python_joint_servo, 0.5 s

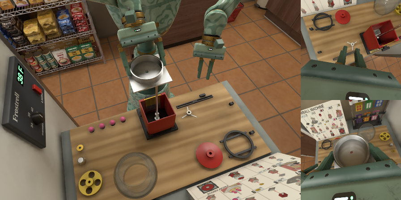R joints 114 39 -114 121 76 -82 -63, 518 -155 374, 72 -1 -70, -1 -100 0, 101. L joints 110 23 -137 107 57 -34 -90, 507 82 221, 48 -30 -82, -53 -85 0, 24. Torso joints 507. Base. Camera 900 -261 792, -53 15 -84, 34 94 -4
right.servo_j([1.991, 0.682, -1.989, 2.104, 1.325, -1.429, -1.104])
right.gripper.move(0.101)
left.servo_j([1.925, 0.396, -2.397, 1.864, 1.003, -0.600, -1.566])
left.gripper.move(0.024)
torso.move(0.507)
base.move(0.000, 0.000, 0.000)

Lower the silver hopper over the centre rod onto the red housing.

right.servo_j([1.946, 0.578, -1.980, 2.023, 1.307, -1.430, -1.065])
right.gripper.move(0.091)
left.servo_j([1.924, 0.399, -2.396, 1.865, 1.001, -0.599, -1.566])
